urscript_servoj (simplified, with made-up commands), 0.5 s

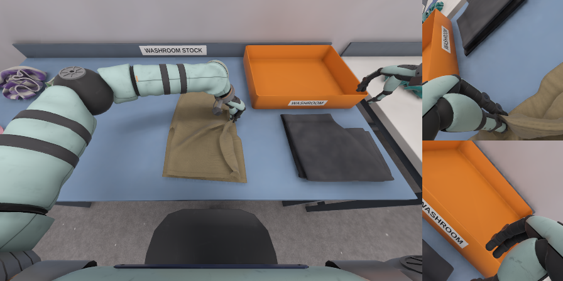R joints 21 107 -12 100 110 -55 32, 513 -480 962, 0 0 -100, 100 0 0, 40, tips 13 13 105, 18 66 106, 3 65 105. L joints 95 28 -81 81 107 -60 8, 517 -83 835, -2 13 -99, -20 97 13, 0, tips 13 -37 105, 20 -46 107, 2 -42 106. Torso joints 176. Base. Head 0 49. Camera 178 -2 1274, 48 0 -87, 0 -100 0
right: servoj([0.3606, 1.8647, -0.2056, 1.7512, 1.9205, -0.9641, 0.5551])
right: rq_move(130)
right: set_thumb([0.013, 0.013, 0.105])
right: set_index([0.018, 0.066, 0.106])
right: set_middle([0.003, 0.065, 0.105])
left: servoj([1.6587, 0.4907, -1.4139, 1.4100, 1.8613, -1.0412, 0.1464])
left: rq_move(255)
left: set_thumb([0.013, -0.037, 0.105])
left: set_index([0.020, -0.046, 0.107])
left: set_middle([0.002, -0.042, 0.106])
set_torso([0.176])
set_base([0.000, 0.000, 0.0000])
set_head([0.0003, 0.8493])

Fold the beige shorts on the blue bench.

right: servoj([0.3601, 1.8643, -0.2059, 1.7499, 1.9206, -0.9639, 0.5537])
right: set_index([0.018, 0.066, 0.105])
right: set_middle([0.003, 0.066, 0.105])
left: servoj([1.5642, 0.5562, -1.3597, 1.4799, 1.7913, -0.9156, 0.0604])
left: set_thumb([0.014, -0.056, 0.099])
left: set_index([0.016, -0.034, 0.102])
left: set_middle([0.003, -0.036, 0.103])
set_base([0.000, 0.000, 0.0002])
